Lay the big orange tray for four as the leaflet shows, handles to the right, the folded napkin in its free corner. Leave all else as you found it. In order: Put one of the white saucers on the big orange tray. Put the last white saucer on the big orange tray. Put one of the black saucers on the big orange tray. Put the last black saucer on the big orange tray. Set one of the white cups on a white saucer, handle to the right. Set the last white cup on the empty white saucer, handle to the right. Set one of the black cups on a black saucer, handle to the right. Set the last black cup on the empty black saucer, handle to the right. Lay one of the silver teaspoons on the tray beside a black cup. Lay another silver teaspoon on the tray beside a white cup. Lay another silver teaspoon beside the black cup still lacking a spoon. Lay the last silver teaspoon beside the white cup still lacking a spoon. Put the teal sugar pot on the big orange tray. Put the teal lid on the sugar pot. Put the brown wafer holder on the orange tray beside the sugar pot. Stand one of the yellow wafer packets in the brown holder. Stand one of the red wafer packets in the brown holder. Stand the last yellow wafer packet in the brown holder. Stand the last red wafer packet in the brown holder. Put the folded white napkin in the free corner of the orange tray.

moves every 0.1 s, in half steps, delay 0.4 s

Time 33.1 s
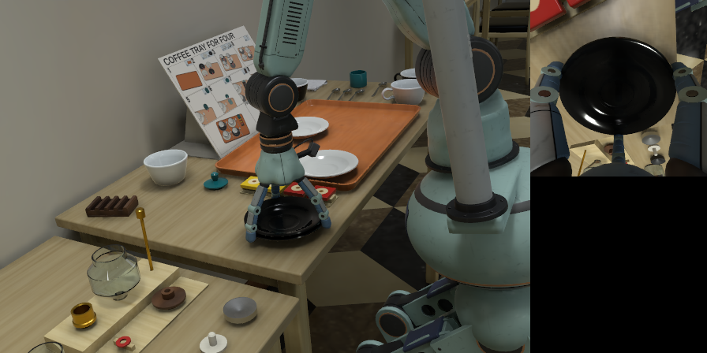C525 R495634481500600500518500402142t500415645i571541646m428541645e528493494

R530454570500552500500
R540468590500566500500
R545482596501570497500
R547492600501574497500
R548496601502574499500
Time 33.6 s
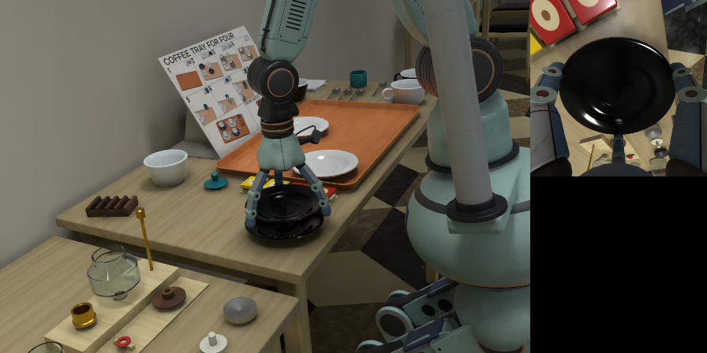C525 R497627485500600500508500400142t500416645i571540646m429541646e536488497

R548498601502574499500
R548500601502576499500i483490505m517490506
R548500601502576499500
R548498601502574499500
R548500601504574498500
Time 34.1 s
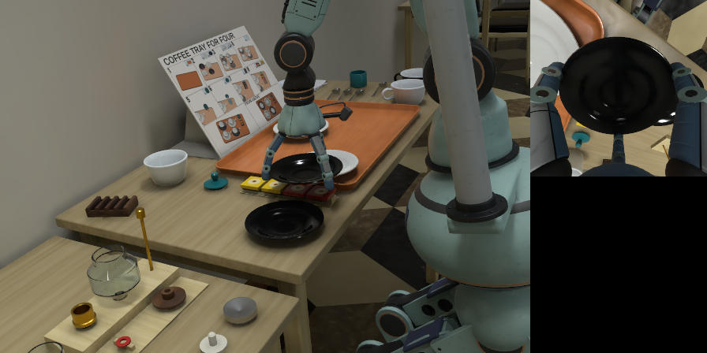C525 R509622511500600499445499417142t500416645i571540646m429541646e549483503

R548500601503574496500
R548500601501574497500
R549500603502576499500
R548500601504574498500
R548502601504574498500
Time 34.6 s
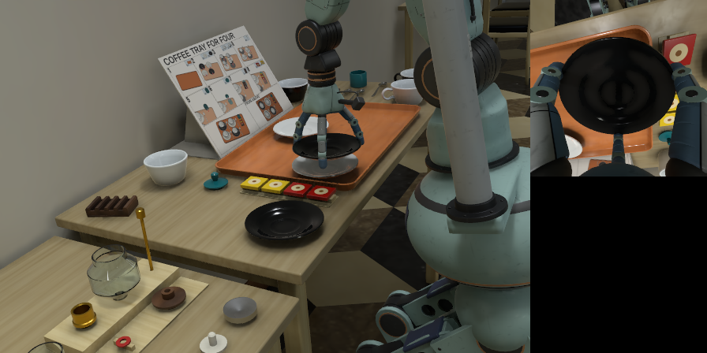C525 R522622538499600499404499473142t500416645i570540646m428541646e551484510

R548504601502574499500t500514504i485489505
R548510601502574499500
R546524593502570499500
R540536581502562499500
R524542553502540499500
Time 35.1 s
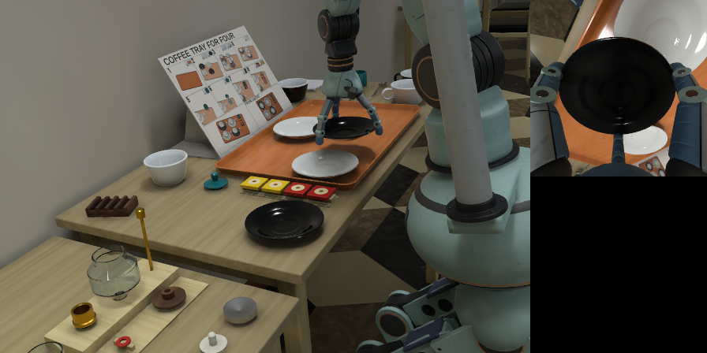C525 R533622563499600499407500536142t500416645i570540646m428541646e551487522

R509542522502516499500
R503526505
hold
Ri484490505m516489505
hold
